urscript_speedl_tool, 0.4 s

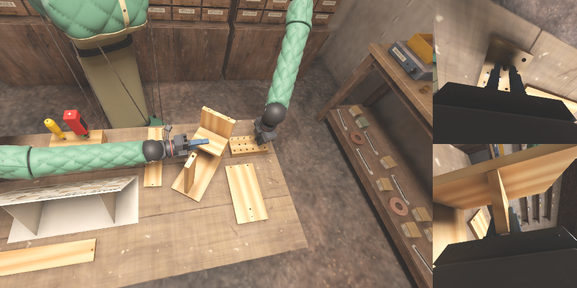R 51 710 427, 97 0 25, 0 -100 0, 16. L 308 813 521, 0 100 1, 35 0 -94, 20. Base. Camera 868, 11 85 51, 99 -13 0

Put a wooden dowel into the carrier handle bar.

speedl(in_tool([0.000, 0.000, 0.000, 0.00, 0.00, 0.00]), a=5) # right
rq_move(255) # right
speedl(in_tool([-0.001, -0.001, 0.002, 0.00, 0.00, 0.00]), a=5) # left
rq_move(255) # left
set_base([0.000, 0.000, 0.000])
